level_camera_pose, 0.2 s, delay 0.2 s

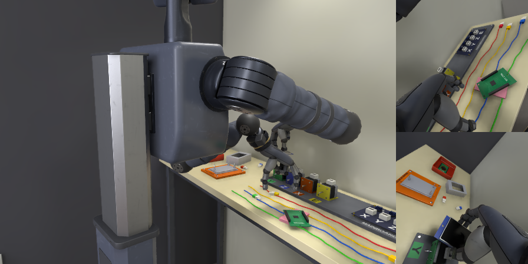R 322 322 1208, 0 100 0, -26 0 96, 50, tips 16 11 124, 24 76 125, 6 76 125, -10 43 56, -22 42 51. L 258 363 929, 0 100 0, -100 0 -1, 74, tips 15 -2 124, 24 -91 126, 6 -92 125, -10 -40 66, -22 -39 59. Base. Camera 440, 0 20 98, 100 0 0
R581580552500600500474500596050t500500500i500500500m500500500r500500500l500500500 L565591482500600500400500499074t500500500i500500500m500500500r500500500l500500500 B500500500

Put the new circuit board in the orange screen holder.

R581580552500600500474500596035t501519498i499491498m500490497 L572594463500600500400500506075
